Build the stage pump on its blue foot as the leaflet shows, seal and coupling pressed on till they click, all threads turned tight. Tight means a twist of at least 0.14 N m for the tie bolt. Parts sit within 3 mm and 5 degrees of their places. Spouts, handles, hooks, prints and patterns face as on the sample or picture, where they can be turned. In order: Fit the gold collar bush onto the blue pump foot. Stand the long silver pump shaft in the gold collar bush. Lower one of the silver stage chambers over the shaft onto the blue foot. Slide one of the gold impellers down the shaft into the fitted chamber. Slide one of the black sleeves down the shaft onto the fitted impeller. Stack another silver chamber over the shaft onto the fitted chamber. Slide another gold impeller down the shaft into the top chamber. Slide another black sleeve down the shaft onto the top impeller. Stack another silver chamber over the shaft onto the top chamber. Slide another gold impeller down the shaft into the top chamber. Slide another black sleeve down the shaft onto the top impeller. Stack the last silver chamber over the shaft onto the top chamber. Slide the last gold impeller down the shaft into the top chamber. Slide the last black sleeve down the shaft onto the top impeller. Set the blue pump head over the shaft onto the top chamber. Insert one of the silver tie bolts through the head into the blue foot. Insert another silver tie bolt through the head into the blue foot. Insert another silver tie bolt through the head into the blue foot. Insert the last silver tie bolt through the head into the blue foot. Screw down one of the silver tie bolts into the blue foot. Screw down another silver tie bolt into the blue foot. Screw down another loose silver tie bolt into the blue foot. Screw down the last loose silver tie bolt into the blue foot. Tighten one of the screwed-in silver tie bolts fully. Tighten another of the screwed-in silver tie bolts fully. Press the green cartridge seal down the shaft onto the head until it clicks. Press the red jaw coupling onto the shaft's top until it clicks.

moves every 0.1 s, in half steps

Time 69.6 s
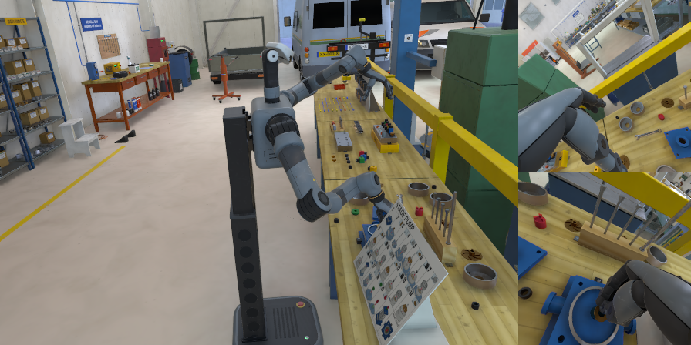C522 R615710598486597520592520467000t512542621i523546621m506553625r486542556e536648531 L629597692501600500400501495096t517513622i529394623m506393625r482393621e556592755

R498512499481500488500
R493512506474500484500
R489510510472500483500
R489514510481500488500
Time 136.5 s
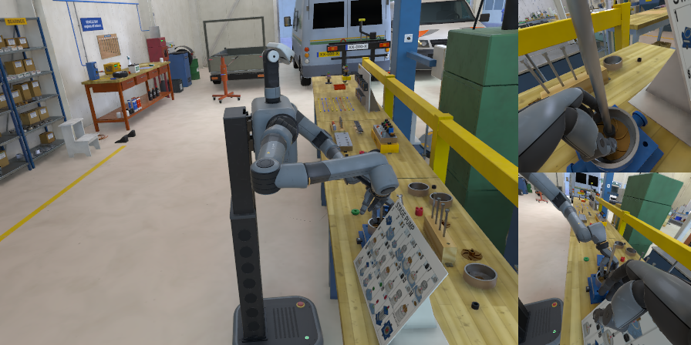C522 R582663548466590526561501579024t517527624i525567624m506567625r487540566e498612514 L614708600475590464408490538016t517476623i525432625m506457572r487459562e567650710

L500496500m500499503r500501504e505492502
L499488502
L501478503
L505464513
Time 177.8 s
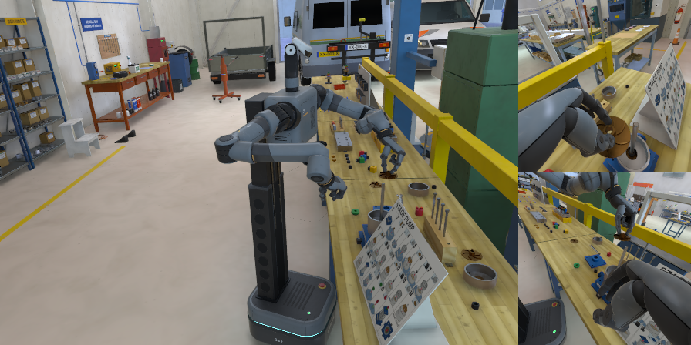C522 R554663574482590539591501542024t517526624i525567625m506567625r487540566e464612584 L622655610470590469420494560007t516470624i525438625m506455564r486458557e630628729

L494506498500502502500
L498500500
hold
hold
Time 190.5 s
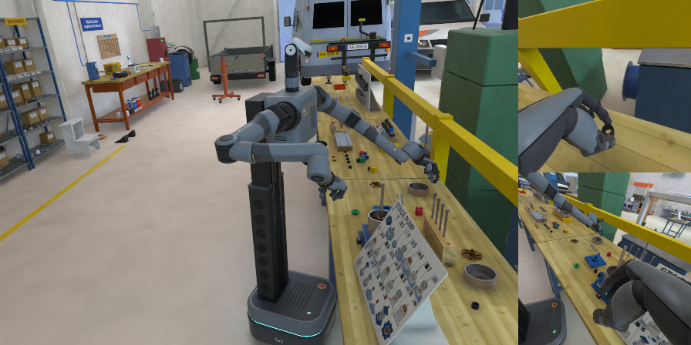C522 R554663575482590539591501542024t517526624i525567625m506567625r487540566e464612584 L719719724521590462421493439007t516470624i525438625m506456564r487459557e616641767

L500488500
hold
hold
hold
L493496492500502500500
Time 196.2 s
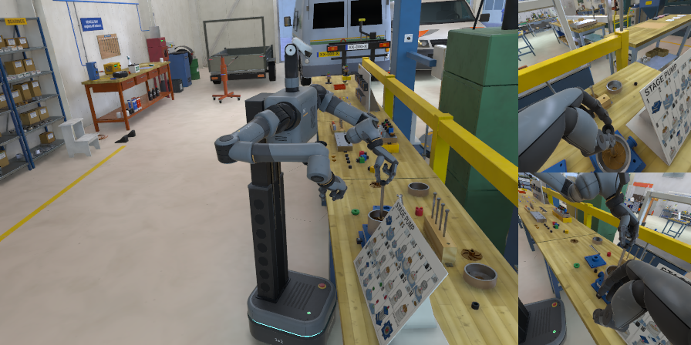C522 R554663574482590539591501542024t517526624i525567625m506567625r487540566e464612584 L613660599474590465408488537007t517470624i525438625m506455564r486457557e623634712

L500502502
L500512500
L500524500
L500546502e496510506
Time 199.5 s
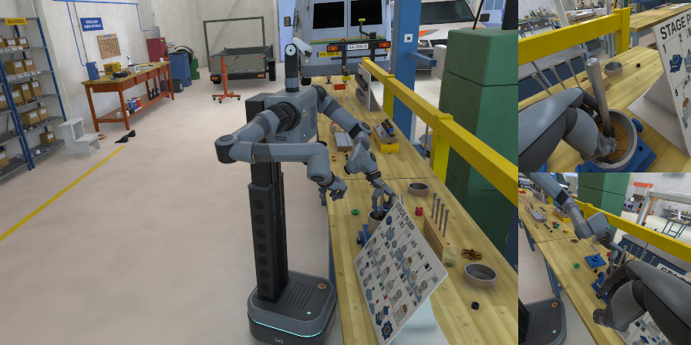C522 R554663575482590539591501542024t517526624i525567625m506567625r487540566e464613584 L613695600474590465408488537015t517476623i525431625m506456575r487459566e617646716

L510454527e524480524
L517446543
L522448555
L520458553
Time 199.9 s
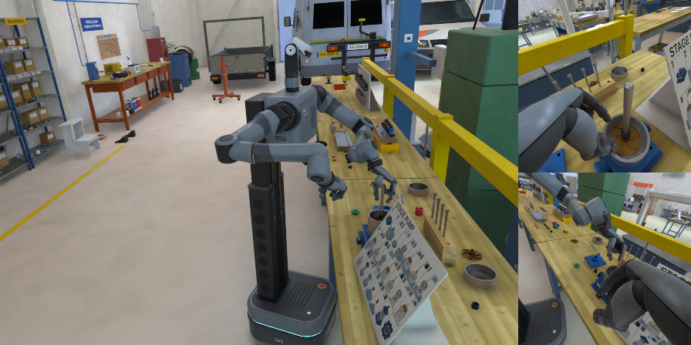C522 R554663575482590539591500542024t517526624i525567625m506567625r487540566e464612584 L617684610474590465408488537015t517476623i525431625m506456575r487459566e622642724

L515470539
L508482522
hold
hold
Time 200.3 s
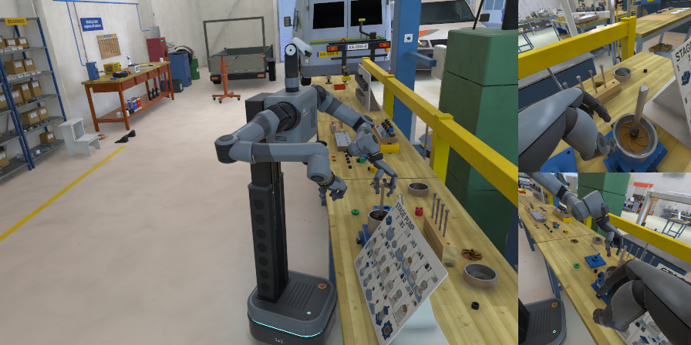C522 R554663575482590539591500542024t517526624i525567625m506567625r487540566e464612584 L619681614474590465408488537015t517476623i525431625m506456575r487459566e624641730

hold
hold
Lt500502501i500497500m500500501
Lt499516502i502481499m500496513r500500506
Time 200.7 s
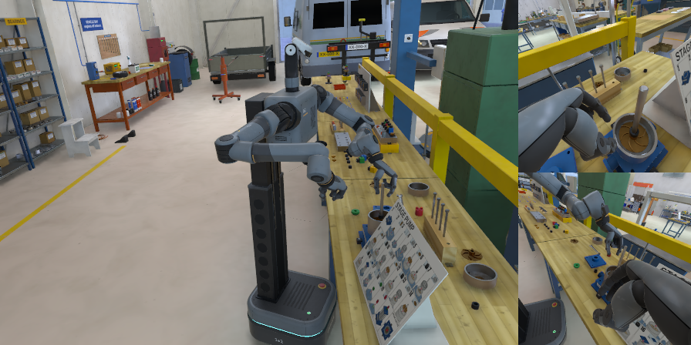C522 R554663575482590539591501542024t517526624i525567625m506567625r487540566e464612584 L619681614474590465408488537017t517477624i526430625m506456575r487459566e624641730

Lt499536498i504459493m500475533r500490529
Lt500549489i505452487m500435537r497453547
Lt501544484i504460484m500421520r494425536
Lt501530483i503476486m500440502r493425512
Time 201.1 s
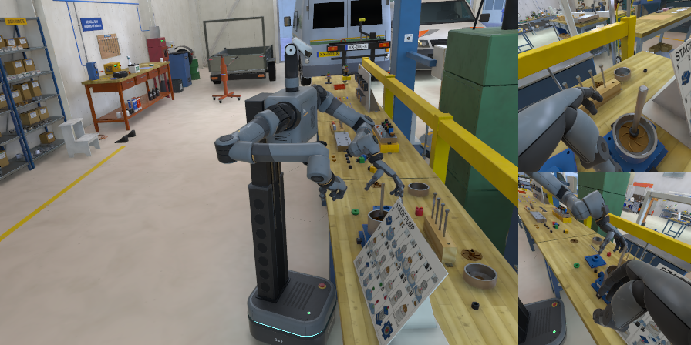C522 R554663575482590539591501542024t517526624i525567625m506567625r487540566e464612584 L619681614474590465408488537096t517526615i531379612m506389615r483406616e624641730

Li501488491m500472493
Lm500488495
Lr499489494
Lt500499501i500501502m500499501r500497500
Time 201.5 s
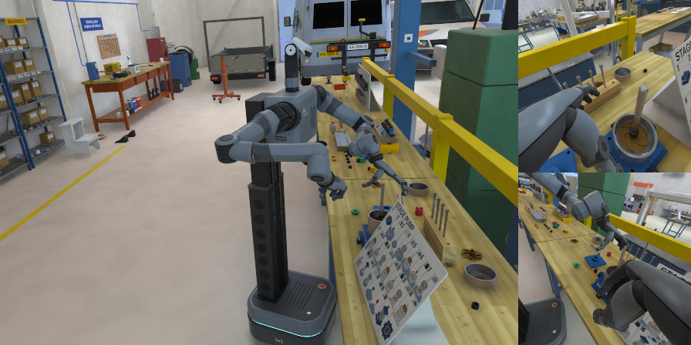C522 R554663575482590539591501542024t517526624i525567625m506567625r487540566e464612584 L619681614474590465408488537096t517536607i532371606m506370608r480373606e624641730

L505502508500498500500t500495506i499507507m500508507r501505505
L511504519500496500500t500489509i499511510m500512510r501511509
L525510538500492500500t500491507i499511509m500508506r501505504e503498536
L538516557500488498500t500494504i499506504m500506504r500505503e502498554
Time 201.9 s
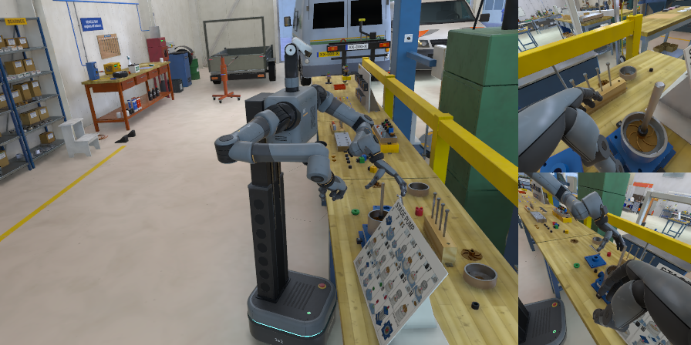C522 R554663574482590539591500542024t517526624i525567625m506567625r487540566e464612584 L623682619476590464406488533096t517527615i530381616m506380617r481380613e624641734

L550520575500484496500i500504502e499500568
L554524584500482498500e494500579
L559524588500480498500t500499500r500501501e490498581
L559524590500480496500t500498500e486494579
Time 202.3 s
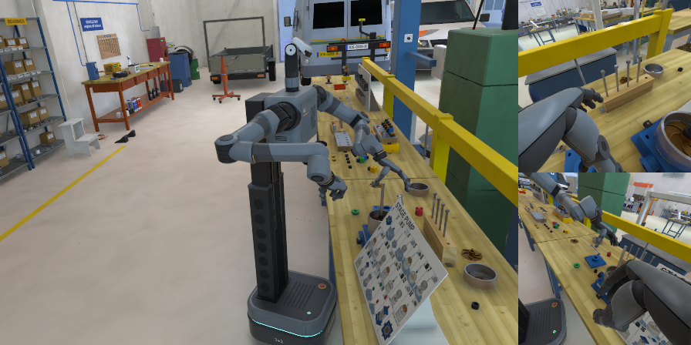C522 R554663575482590539591500542024t517526624i525567625m506567625r487540566e464612584 L635687637483591461402490520096t517524616i530384617m506382618r481383614e623641750

L559526590502480496500t500499501i500502501m500502501e483490575
L559526588500480498500t500502499i500499500m500500501e481486572
L559526588500480498500t500500499i500499500m500499500e481484568
L559526590500480496500t500500499i500499500m500499499e479484564
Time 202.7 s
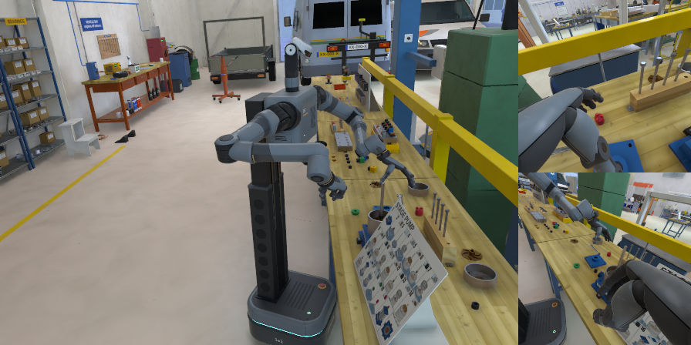C522 R554663575482590539591500542024t517526624i525567625m506567625r487540566e464612584 L648693656491591459400493505096t517524616i530383617m506382619r481383615e619638766

L559524590500480496500e478480560
L559524590502480496500
L559526588502480498500
L561526588500480498500
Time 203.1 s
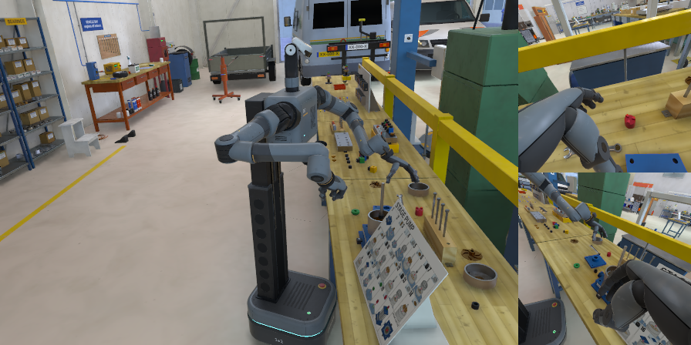C522 R554663575482590539591500542024t517526624i525567625m506567625r487540566e464612584 L661698676499591459401495491096t517523616i530383617m506382618r481383615e614634778

L561526588500480496500e481478539
L559526590500480496500
L559524588500480496500
L559526590500480496500
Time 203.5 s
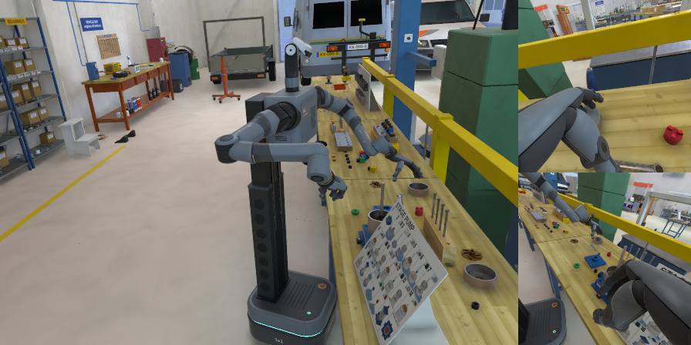C522 R554663575482590539591500542024t517526624i525567625m506567625r487540566e464612584 L674704695508591459403497476096t517523616i530383617m506382618r481383615e609630785

L559526588500480496500e487488519
L559526588502480496500
L554522580502482496500
L547520571500484498500
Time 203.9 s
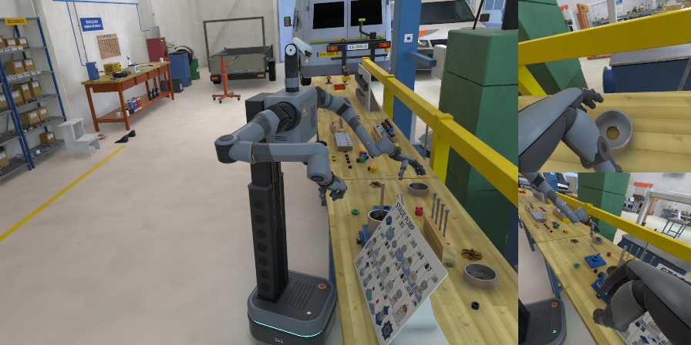C522 R554663575482590539591501542024t517526624i525567625m506567625r487540566e464612584 L686709713515591461407500463096t517523616i530383617m506382618r481383615e607629789

L534514554500488498500
L520508533500492498500
L509504515
hold
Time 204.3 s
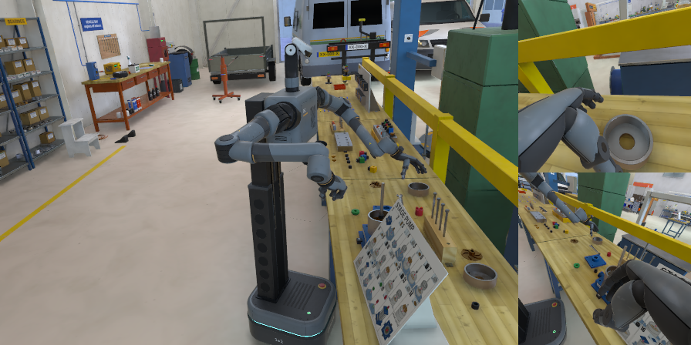C522 R554663575482590539591501542024t517526624i525567625m506567625r487540566e464612584 L690711720518590461409500459096t517523616i530383617m506382618r481383615e606629789

L500500500
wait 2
L502504496
L505508490
L509516479
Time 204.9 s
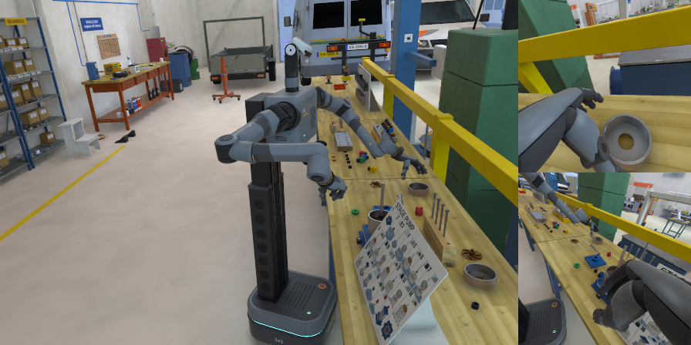C522 R554663575482590539591501542024t517526624i525567625m506567625r487540566e464612584 L691711719518590461409500459096t517523616i530383617m506382618r481383615e606630788

L512524471e516522473
L516528467
L516528467
L512528473
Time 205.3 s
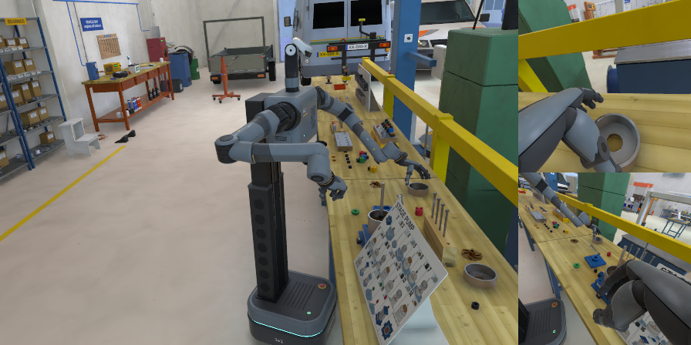C522 R554663575482590539591501542024t517526624i525567625m506567625r487540566e464613584 L694717712518590461409500459096t517523616i530383617m506382618r481383615e609636782

L507528483
L504526494
L500524498t500498501i500503502m500501501r500501501
L500520500t500495503i499506504m500504503r500504503
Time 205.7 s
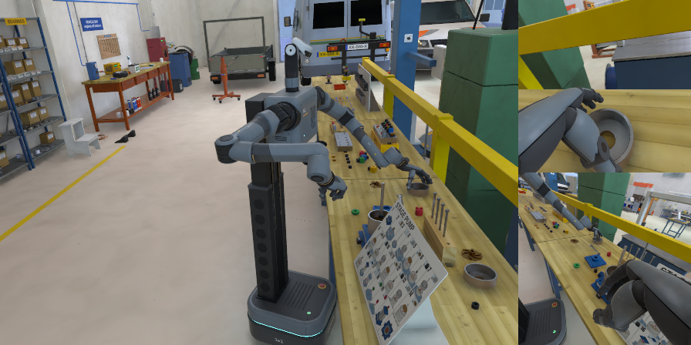C522 R554663575482590539591501542024t517526624i525567625m506567625r487540566e464613584 L695723710518590461409500459096t517523617i530384618m506382618r481383615e609640778

L500512502i499506504r500504503
L500506500t500497501i499507504m500505503r501505503
Lt500500499i499508504m500505503r501506503
Li499507503m500505503
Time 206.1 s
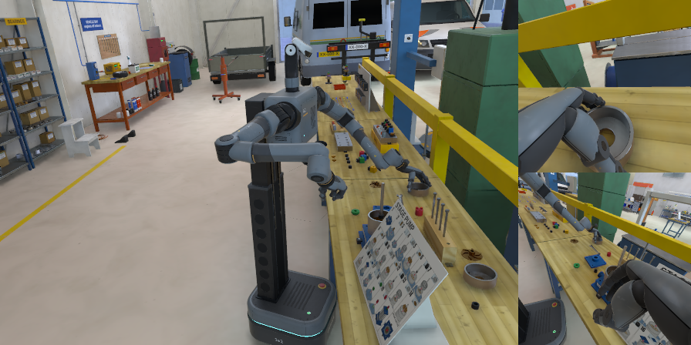C522 R554663575482590539591501542024t517526624i525567625m506567625r487540566e464613584 L695725710518590461409500459096t517518619i529392623m506388622r482389619e609642777

Lt500498501i499506502m500505502r500505502
Li500499500m500505502r500504501
Lt500497502i500499500m500505501r500504501
Lt499496502r500505501
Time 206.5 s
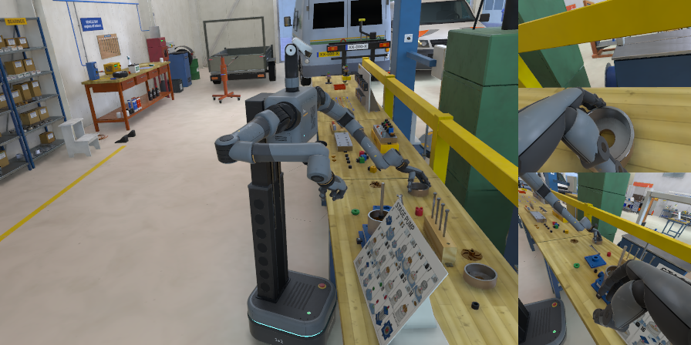C522 R554663575482590539591501542024t517526624i525567625m506567625r487540566e464613584 L695725710518590461409500459096t518516620i529394623m506394625r482394621e609642777

Lt499496502m500505500r501506500
L500498500t500496502m500505500
L500492500i500502501m500501500
L498484500t500489503i500507503m500503501r500501500
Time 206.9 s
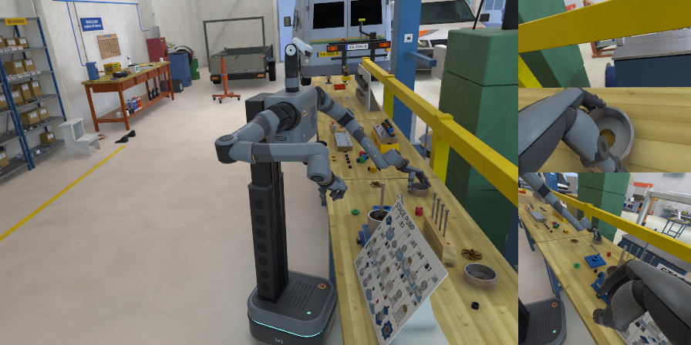C522 R554663575482590539591501542024t517526624i525567625m506567625r487540566e464613584 L695724710518590461409500459096t517515621i529394624m506396624r483400621e609641777

L500472500t500478504i499512503m500506501
L500460500t500473504i499515504m500509501
L500454502t501474504e509470515
L500464500t503469505i499519503m500514500r500505500
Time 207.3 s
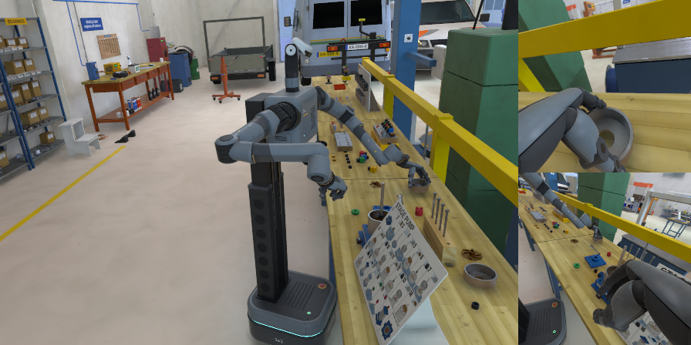C522 R554663575482590539591501542024t517526624i525567625m506567625r487540566e464613584 L695717710518590461409500458096t515512622i529397624m506396625r483400621e610637780

L500476500t503470505m500515500r500506500
Li499518503r500505501
L500496500
hold
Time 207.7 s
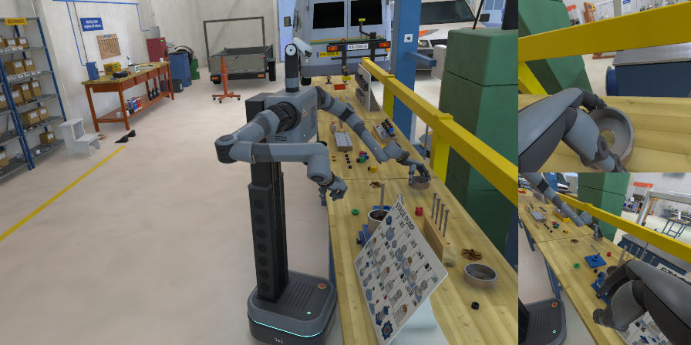C522 R554663575482590539591501542024t517526624i525567625m506567625r487540566e464612584 L695714710518590461409500458096t516513622i529399625m506398625r483403621e610635781

Li499515502m500513500
L498496498
L493490490
L485478481500502500500
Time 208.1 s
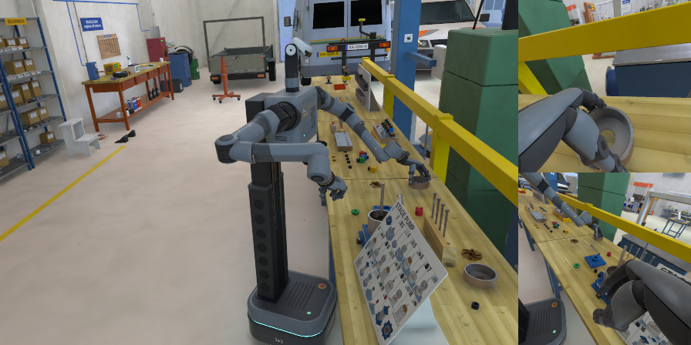C522 R554663575482590539591501542024t517526624i525567625m506567625r487540566e464612584 L694713709518590461409500459096t516513622i529399624m506397624r483403621e610635781

L473464466502506500500
L462452451500508500500
L455442439500508500500e510482501
L451436433500510500500e514482497
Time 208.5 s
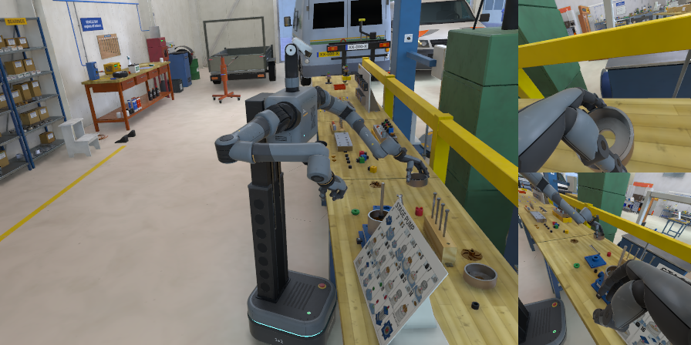C522 R554663575482590539591501542024t517526624i525567625m506567625r487540566e464612584 L687704699516591461407501463096t516513622i529399624m506397624r483403621e611632782

L451434431500512500500e514486493
L451434433500510502500e515490489
L451434433500510500500e517492485
L449436432500512500500e518496479
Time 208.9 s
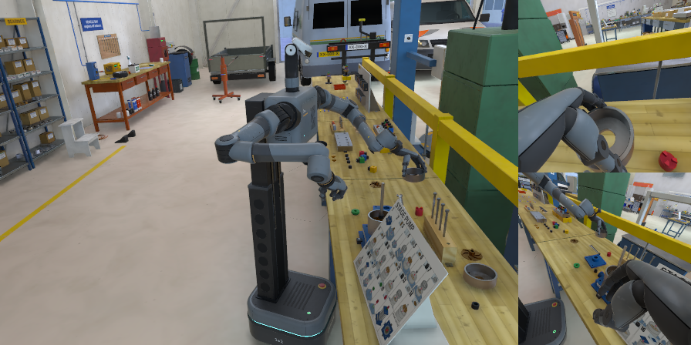C522 R554663575482590539591501542024t517526624i525567625m506567625r487540566e464612584 L676690685513591460405501470096t516513622i529399624m506397624r483403621e614630780

L449436432500512500500e520498474
L451434431500510500500e522502468
L449438432500510502500e523502462
L449444428500510500500t503469505i499514502r499503500e525506456
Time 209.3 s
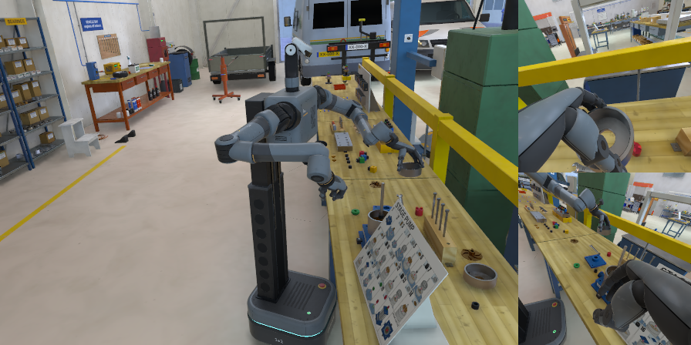C522 R554663575482590539591501542024t517526624i525567625m506567625r487540566e464612584 L665677670510591459403501478096t516513622i529399624m506397624r483403621e619630773

L446452426500510500500e526510446
L442458424500510500500e524514440
L440462420498512500500e521514432
L440468418500512500500e521514426
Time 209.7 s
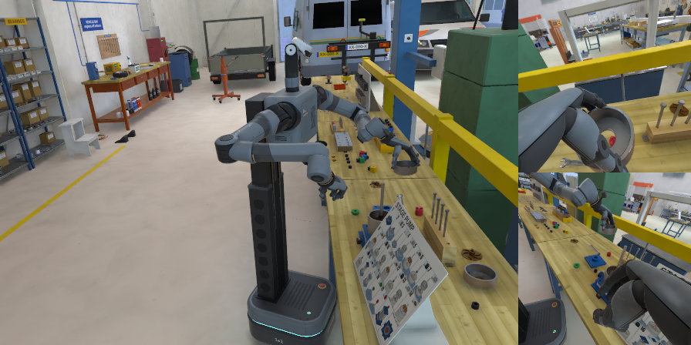C522 R554663575482590539591501542024t517526624i525567625m506567625r487540566e464612584 L653667653507590458401501485096t518513622i529399624m506397624r483403621e624633760

L440470418500510502500e518510420
L440468418500510500500t501469505i500514503r499503501e514506417
L440468420500512500500e510502415
L440468420500512500500e508500413
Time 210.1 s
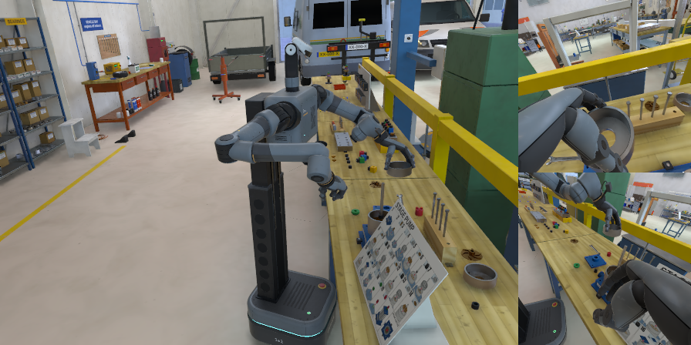C522 R554663575482590539591501542024t517526624i525567625m506567625r487540566e464612584 L640661635503591458400501493096t518513622i529399624m506397624r483403621e627635742

L440468420498510500500e504496412
L440468420498510500500t500470505i500515503m500514501r499502500e498492412
L440468418500510500500i500515503r499502500e491488410
L440468418500510500500i500515503r499502500e487484411
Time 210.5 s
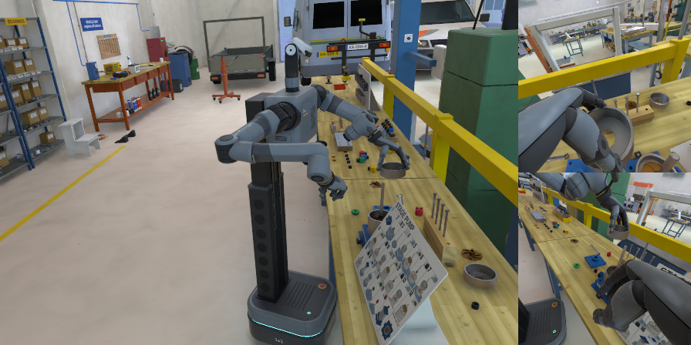C522 R554663575482590539591501542024t517526624i525567625m506567625r487540566e464612584 L627655618500591458400500501096t517513622i529398624m506397624r483402621e627633723

L440470420498510500500i500515503r499503500e484482415
L445474428498510500500i500515503r499503501e481484425
L453484439500508500500i500515503r499504501e479486437
L467494456500506500500i500515503r499504501e483490455
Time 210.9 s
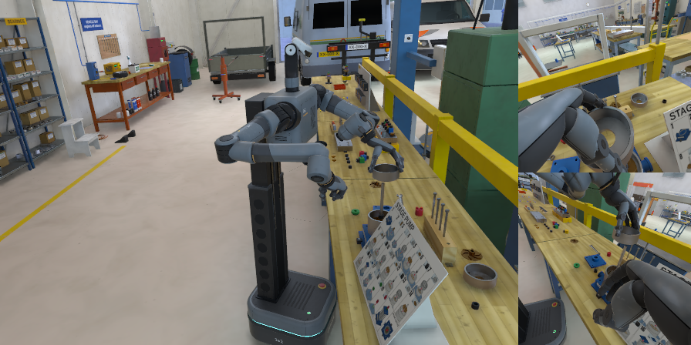C522 R554663574482590539591501542024t517526624i525567625m506567625r487540566e464612584 L615650602497591458400500507096t517513622i529398624m506397625r483402621e623630706

L480502475498504500500i500515503r499503500e490496477
L491504491i500515503r499502500
L498502498i500515503r499502500
Li500515503r499503500
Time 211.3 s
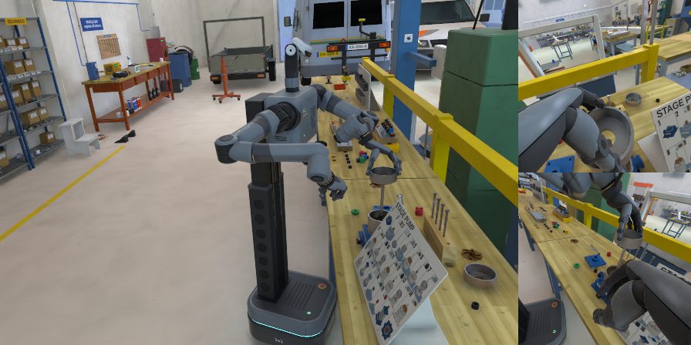C522 R554663575482590539591501542024t517526624i525567625m506567625r487540566e464612584 L612651598496590457400500509096t517513622i529398625m506397625r483402621e621629703

Li500515503r499503501
Li500515503r499504501
L500500502i500515503r499504501
L500506502i500515503r499503500
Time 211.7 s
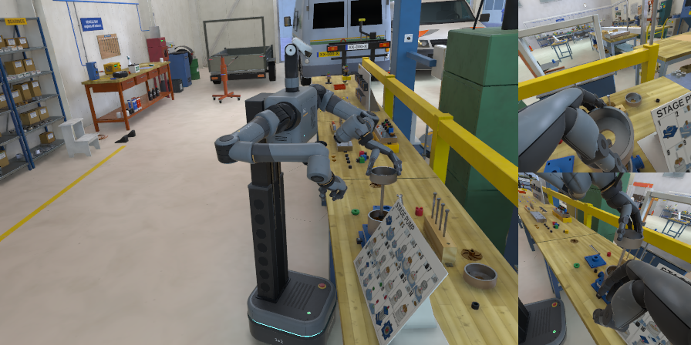C522 R554663574482590539591501542024t517526624i525567625m506567625r487540566e464612584 L613651598496590457400500509096t517513622i529398625m506397625r483402621e621629703

L502516502500500502500t501471505i500515503m499515501r499502500
L502528502498500502500i500515503r499502500
L500542502498500502500i500515503r499503500
L500558502i500515503r499503500
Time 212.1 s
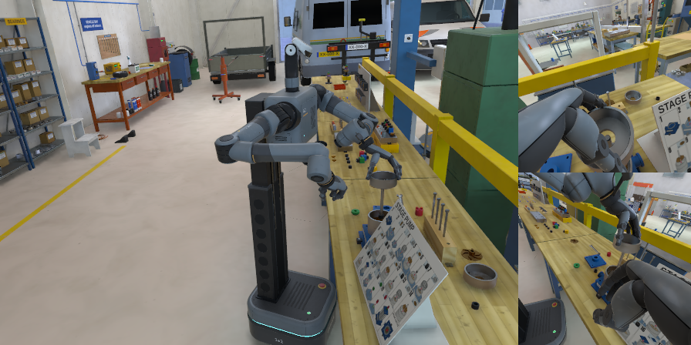C522 R554663575482590539591501542024t517526624i525567625m506567625r487540566e464613584 L613657598495590457400499509096t517513622i529398625m506397625r483402621e621632705

L500570502i500515503r499503501e493522513
L500578502i500515503r499504501e493522511
L500582502i501514503r499504501e489524509
L498582500i501514503r499503500e486526507
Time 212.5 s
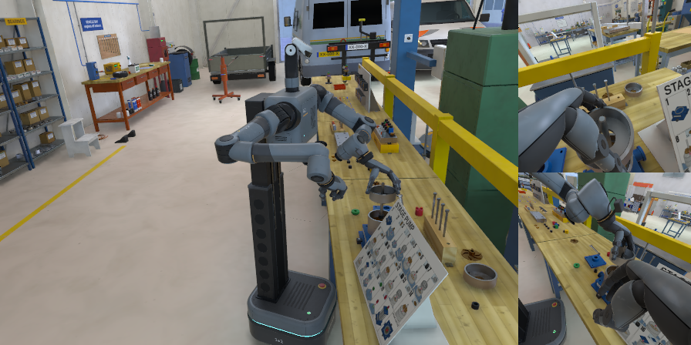C522 R554663575482590539591501542024t517526624i525567625m506567625r487540566e464612584 L613674598495590457400499509096t517513622i529398625m506397625r483402621e619638707

L498578500i501514503r499502500e486524505
L500568502i501515503r499503500e486522505
L500552502i501515503r499503500e488516503
L498536502i501515503r499503501e492510501
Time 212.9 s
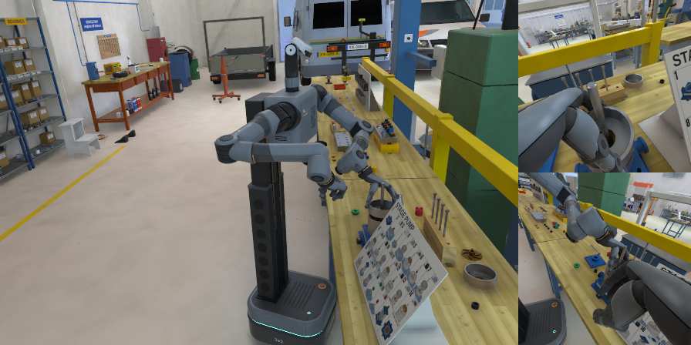C522 R554663575482590539591501542024t517526624i525567625m506567625r487540566e464612584 L613689598495590457400499509096t517513622i529398625m506397625r483402621e616642708

L500520502i501515503r499504501
L500512502i501514503r499504501
L500506500i501514503r499503500
Li501514503r499503500
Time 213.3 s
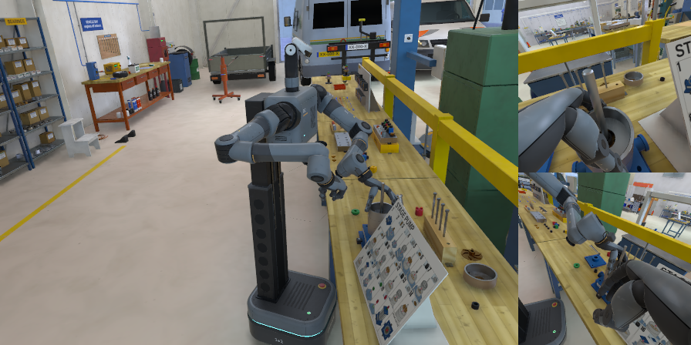C522 R554663575482590539591501542024t517526624i525567625m506567625r487540566e464612584 L613692598495590457400499509096t517513622i529398625m506397625r483402621e615643708

Li501515503r499503500
Li501515503r499503501
Li501514503r499504501
Lt500483504i501509502m500509501r499502500
Lt500497501i500501500m500502500r500501500
Lt500501500i500499500m500499500r500499500
Lt500501499i500498500m500498500r500498500
Lt500502499i500498500m500498500r500497500
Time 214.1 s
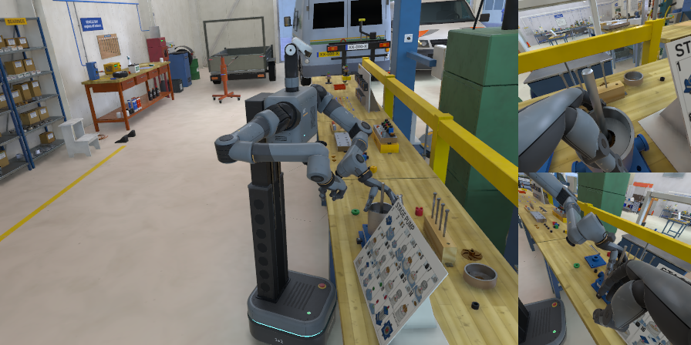C522 R554663575482590539591501542024t517526624i525567625m506567625r487540566e464612584 L613692598495590457400499509096t518517620i529395624m506395625r483401621e615643708

Li500499500m500497500r500497500
Lt499506496i501491495m500492496r499490499
Lt499508496i500501500m500501500r499490498
Lt499505498i500503501m500502500r499494499
